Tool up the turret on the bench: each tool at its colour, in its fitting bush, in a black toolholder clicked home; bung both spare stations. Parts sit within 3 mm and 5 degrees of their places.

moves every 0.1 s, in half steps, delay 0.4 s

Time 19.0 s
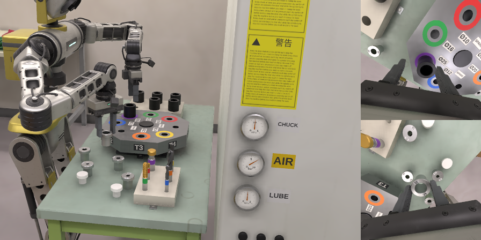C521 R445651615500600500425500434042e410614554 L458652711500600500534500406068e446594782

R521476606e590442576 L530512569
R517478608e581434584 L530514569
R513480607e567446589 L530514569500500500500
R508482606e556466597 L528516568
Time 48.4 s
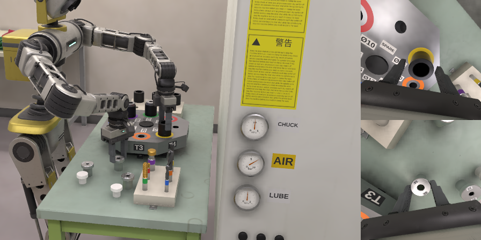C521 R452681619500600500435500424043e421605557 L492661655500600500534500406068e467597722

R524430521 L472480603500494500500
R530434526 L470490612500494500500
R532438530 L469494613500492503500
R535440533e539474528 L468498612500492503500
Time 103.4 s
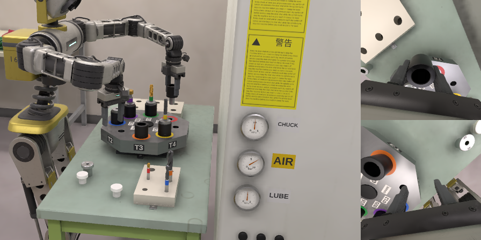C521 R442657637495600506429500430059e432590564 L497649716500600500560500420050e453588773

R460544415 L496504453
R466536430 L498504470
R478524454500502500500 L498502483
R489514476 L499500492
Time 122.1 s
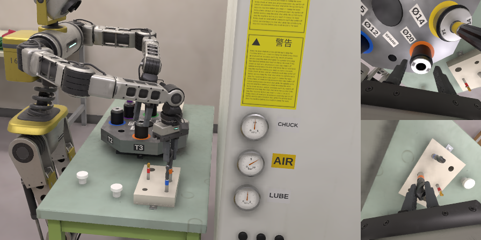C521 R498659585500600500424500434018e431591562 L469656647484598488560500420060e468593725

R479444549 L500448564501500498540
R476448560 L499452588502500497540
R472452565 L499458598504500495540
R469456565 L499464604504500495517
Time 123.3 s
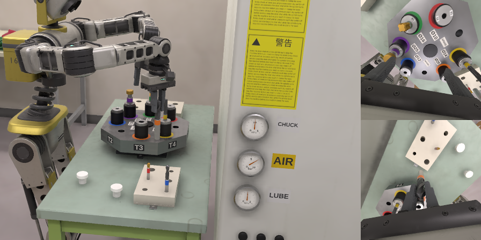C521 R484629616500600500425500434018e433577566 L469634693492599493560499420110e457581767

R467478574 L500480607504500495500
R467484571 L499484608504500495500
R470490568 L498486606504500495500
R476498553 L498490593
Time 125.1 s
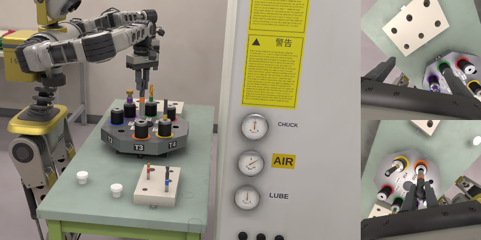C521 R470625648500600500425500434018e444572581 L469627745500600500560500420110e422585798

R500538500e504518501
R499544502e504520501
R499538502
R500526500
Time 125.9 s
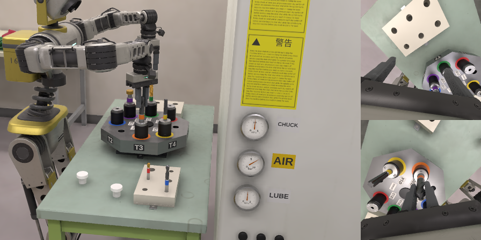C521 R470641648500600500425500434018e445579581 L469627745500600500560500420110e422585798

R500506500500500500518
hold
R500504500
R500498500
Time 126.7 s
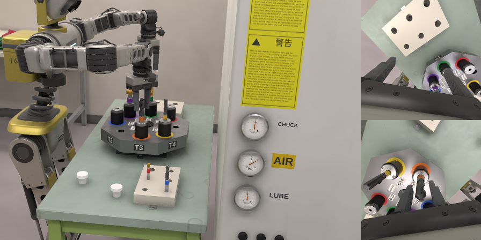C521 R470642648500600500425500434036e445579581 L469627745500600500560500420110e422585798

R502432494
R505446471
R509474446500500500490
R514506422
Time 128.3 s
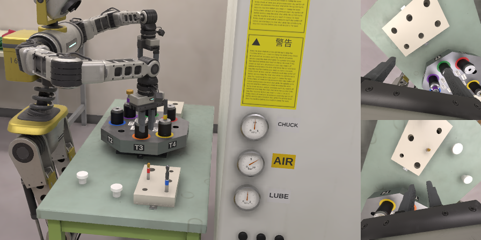C521 R478649602500600500425500434026e422587556 L469627745500600500560500420110e422585798

R504516482
hold
hold
R500500500
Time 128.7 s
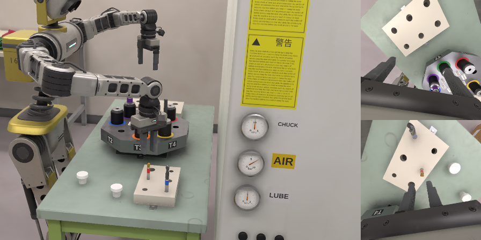C521 R481660588500600500425500434026e419591554 L469627745500600500560500420110e422585798

hold
R500502500
R499512502e504494501
R500526503e505502504
R502544501e505516504
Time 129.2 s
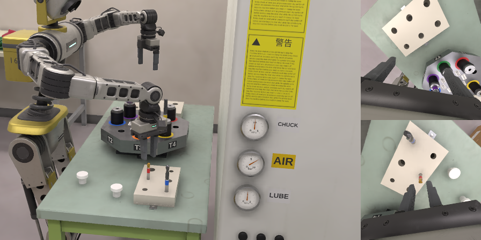C521 R481661586500600500425500434026e419591554 L469627745500600500560500420110e422585798

R500554500e506522505
R500546500e505516504
R500530500e503510502
R500516500e502504501
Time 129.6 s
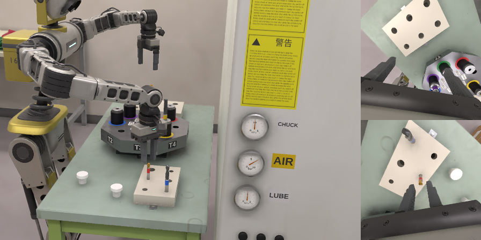C521 R481667587500600500425500434026e420592554 L469627745500600500560500420110e422584798

R500506500
R500502500
hold
R500502500500500500474
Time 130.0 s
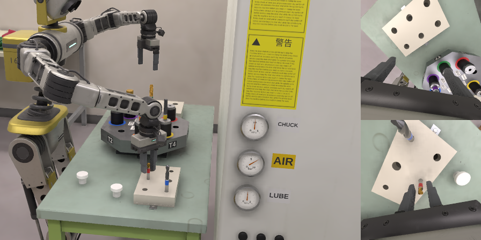C521 R481674587500600500425500434026e421595555 L469627745500600500560500420110e422585798

hold
hold
hold
hold
hold
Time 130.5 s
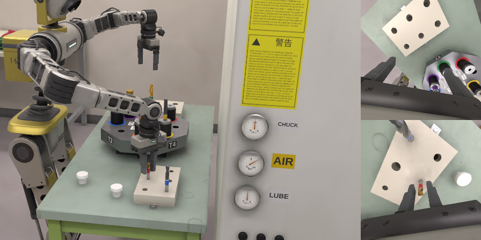C521 R481675587500600500425500434010e421595555 L469627745500600500560500420110e422585798

R500480500
R500456500
R500432503
R498420509
R498416534
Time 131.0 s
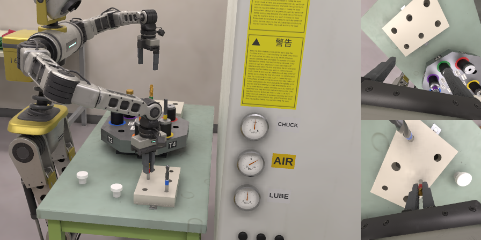C521 R481673587500600500425500434009e421594555 L469627745500600500560500420110e422585798

R496422566
R495432587
R496440596e539468528
R495446600
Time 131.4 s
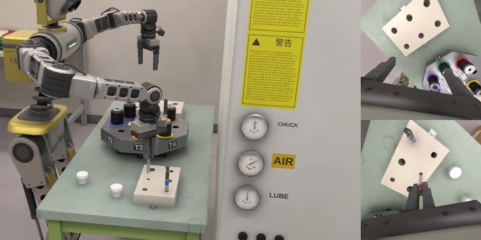C521 R481657590500600500425500434009e419589554 L469627745500600500560500420110e422585798

R496450602
R499456604
R503460606
R506462609
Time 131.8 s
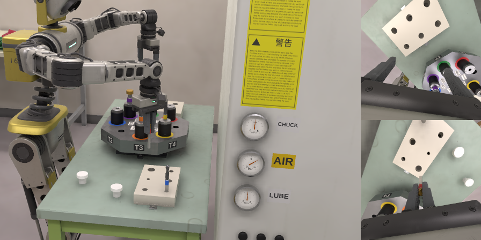C521 R480644610500600499425500434009e428583560 L469627745500600500560500420110e422585798

R509464609e551474574
R513470610e550476582
R517474610e546482590
R520480610e541488596
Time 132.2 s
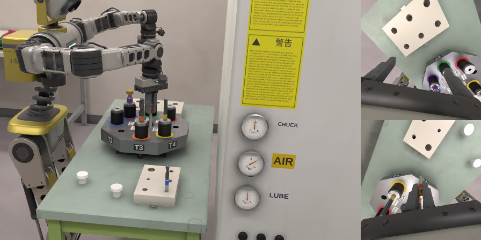C521 R480635632500600499425499434009e440578573 L469627745500600500560500420110e422585798

R524484611e535492601
R529490609e528496606
R531496609
R534506608501500498500
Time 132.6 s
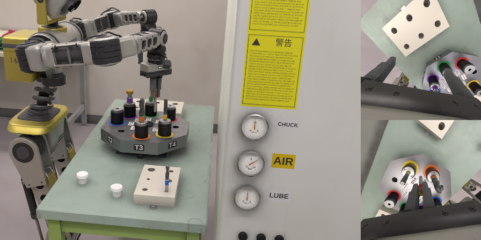C521 R483629656499600499425499434009e450574592 L469627745500600500560500420110e422585798

R534514606
R532522592
R529524574
R521520547
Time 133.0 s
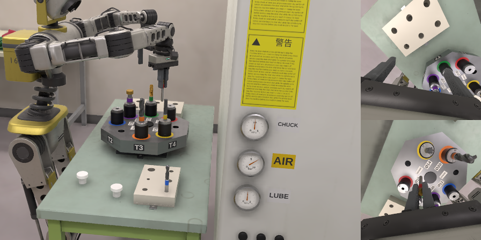C521 R490628679499600499424499434009e455575617 L469627745500600500560500420110e422585798

R511512524
R505506507
R503502500
hold
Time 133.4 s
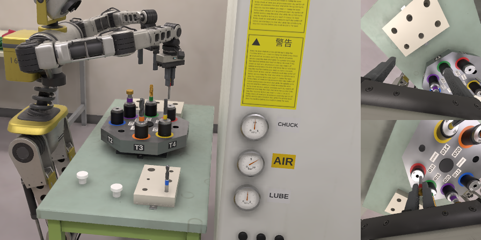C521 R496633696500600500424500434009e453579638 L469627745500600500560500420110e422585798

hold
R499514502
R499528502
R499536502
R500534500
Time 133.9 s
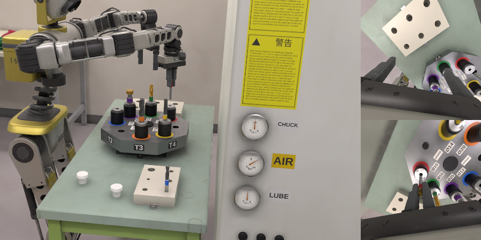C521 R496633697500600500425500434009e453580639 L469627745500600500560500420110e422585798

R500532500
R500532500
R500540500
R500546500
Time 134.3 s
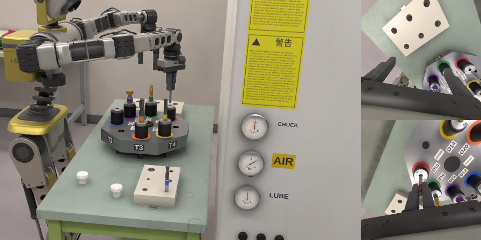C521 R496639697500600500425500434009e453583639 L469627745500600500560500420110e422585798

R500540500
R500530500
R500516500
hold
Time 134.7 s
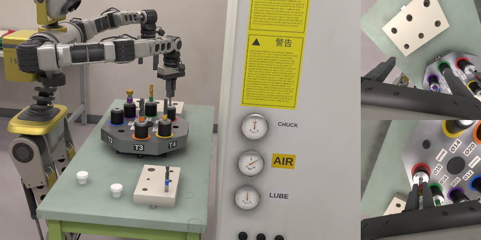C521 R496647697500600500425500434009e453588639 L469627745500600500560500420110e422585798

hold
R500500500500500500517
hold
R500498500
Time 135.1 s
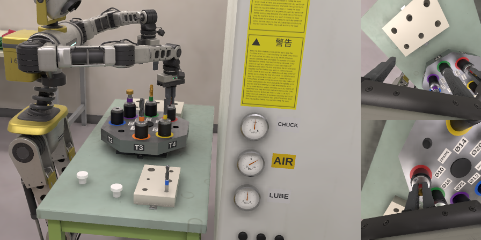C521 R496653697500600500425500434009e453590639 L469627745500600500560500420110e422585798

R500492500
R500474500
R501456498
R500436490
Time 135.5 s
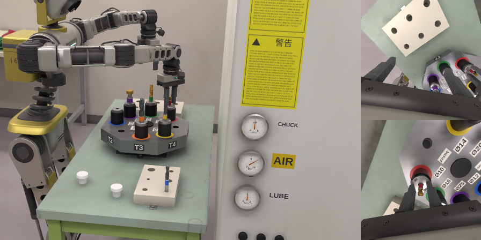C521 R496653697500600500425500434026e453590639 L469627745500600500560500420110e422585798

R500424477
R499430446
R501444414
R502462394
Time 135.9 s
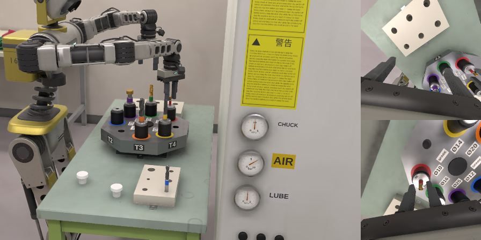C521 R496644696500600500425500434026e454585638 L469627745500600500560500420110e422585798

R500474388
R501484386
R501488386
R501496386
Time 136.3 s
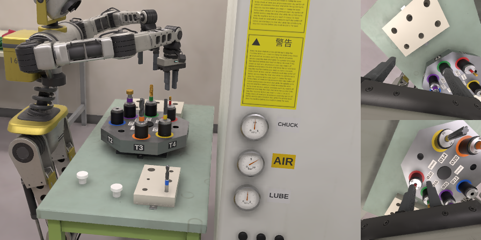C521 R496631680501600500425500434026e455577621 L469627745500600500560500420110e422585798

R501500386
R501504386e467500413
R501508386e465500422
R501512386
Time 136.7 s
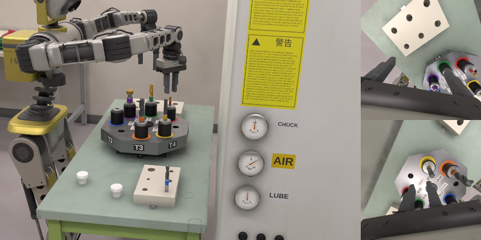C521 R496629656501600500425501434026e452576598 L469627745500600500560500420110e422585798

R501516386
R502518387
R502522387
R501528389
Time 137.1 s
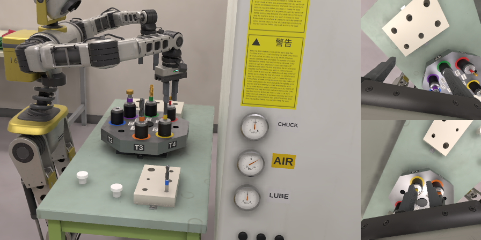C521 R496630631500600500425500434026e445577581 L469627745500600500560500420110e422585798

R500532390
R501536392
R500540393
R502544394e474516475
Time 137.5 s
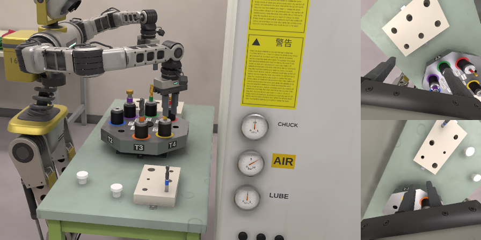C521 R496635607500600500425500434026e436580568 L469627745500600500560500420110e422585798

R501550399e478516480
R503548413500500500500
R500544429
R500530454
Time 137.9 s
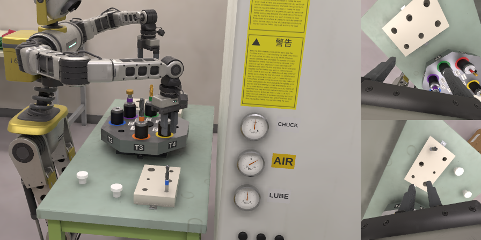C521 R496643584500600500425500434026e428585560 L469627745500600500560500420110e422585798

R500518477
R501506493
hold
hold
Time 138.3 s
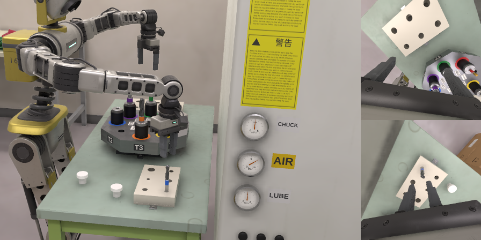C521 R497653569500600500425500434026e426589558 L469627745500600500560500420110e422585798

R500514500
R500532503
R500554503
R500562500
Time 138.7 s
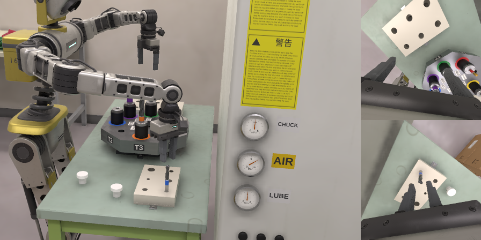C521 R497653568500600500425500434026e426589558 L469627745500600500560500420110e422585798

R500554500
R500536500
R500518500
R500508500
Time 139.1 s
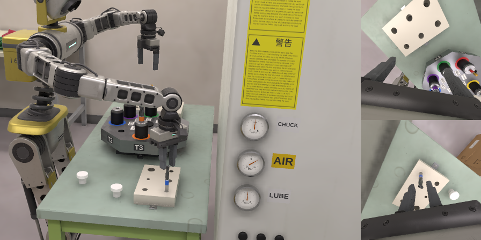C521 R497665568500600500424500434026e427593559 L469627745500600500560500420110e422585798

hold
hold
R500500500500500500474
hold
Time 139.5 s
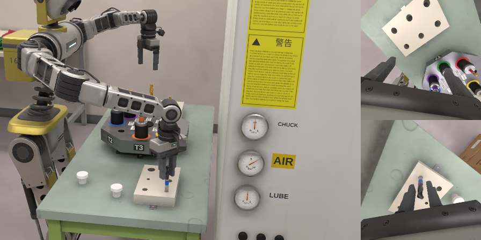C521 R497668568500600500425500434026e427595560 L469627745500600500560500420110e422585798

hold
hold
hold
hold
